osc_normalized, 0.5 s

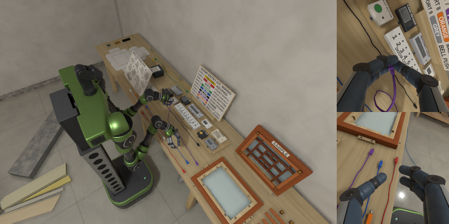R 403 -299 161, 1 -76 -64, -92 -26 30, 22, tips 0 -20 145, 12 19 147, -12 19 147. L 577 62 177, 53 2 -85, 70 -57 43, 0, tips 0 8 145, 12 0 143, -12 -13 147. Base. Camera 16 -801 1360, 33 52 -79, 85 -53 0

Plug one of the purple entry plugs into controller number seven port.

[0.000, 0.000, 0.000, 0.000, 0.000, 0.000, 0.66, 0.000, 0.000, 0.000, 0.000, 0.000, 0.000, 0.000, 0.000, 0.000, 0.122, -0.519, 0.001, -0.456, 0.185, -0.302, 1.00, 0.000, -0.051, -0.034, 0.000, 0.039, -0.026, 0.000, 0.048, -0.037, 0.000, 0.000, 0.000]
